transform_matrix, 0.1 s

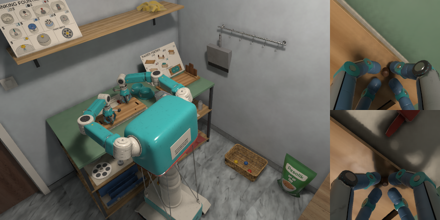R 610 -211 51, 0 1 -100, -29 -96 -1, 18, tips 0 -17 122, 15 0 121, 0 15 121, -15 0 121. L 521 32 52, 0 -1 -100, -98 19 0, 22, tips 0 18 122, 17 0 122, 0 -17 122, -17 0 122. Base. Camera -656 690 1167, 52 -57 -64, -77 -63 -7
right matrix: 0.956 -0.292 0.004 0.610 -0.292 -0.956 0.006 -0.211 0.002 -0.006 -1.000 0.051; gripper: 0.018; thumb: 0.000 -0.017 0.122; index: 0.015 0.000 0.121; middle: 0.000 0.015 0.121; ring: -0.015 0.000 0.121
left matrix: -0.191 -0.982 -0.005 0.521 -0.982 0.191 -0.007 0.032 0.007 0.003 -1.000 0.052; gripper: 0.022; thumb: 0.000 0.018 0.122; index: 0.017 0.000 0.122; middle: 0.000 -0.017 0.122; ring: -0.017 0.000 0.122
base: 0.000 0.000 0.000

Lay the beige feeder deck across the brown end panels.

right matrix: 0.957 -0.291 0.004 0.610 -0.291 -0.957 0.006 -0.211 0.002 -0.007 -1.000 0.044; gripper: 0.015; thumb: 0.000 -0.014 0.121; index: 0.010 0.000 0.120; middle: 0.000 0.010 0.120; ring: -0.010 0.000 0.120
left matrix: -0.190 -0.982 -0.004 0.521 -0.982 0.190 -0.007 0.032 0.008 0.003 -1.000 0.045; gripper: 0.016; thumb: 0.000 0.014 0.121; index: 0.012 0.000 0.120; middle: 0.000 -0.012 0.120; ring: -0.012 0.000 0.120
